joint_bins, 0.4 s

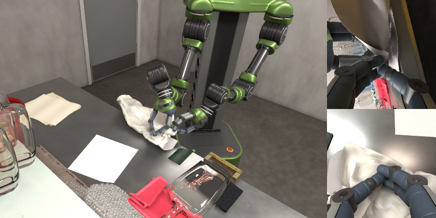R joints 31 28 110 39 -110 93, 602 -472 794, 41 -32 -85, -41 -90 14, 0, tips 0 -2 144, 12 2 146, -12 7 147. L joints -46 40 74 5 -76 -30, 588 -389 799, 36 -91 -23, 14 30 -95, 0, tips 0 1 145, 12 -4 147, -12 -6 148. Torso joints 335. Camera 1350 -570 1403, -83 13 -55, 11 99 7

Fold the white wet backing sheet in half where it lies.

132 126 128 137 124 110 0 128 128 128 128 128 128 128 128 128 125 120 140 121 128 140 0 128 128 128 128 128 128 128 128 128 128
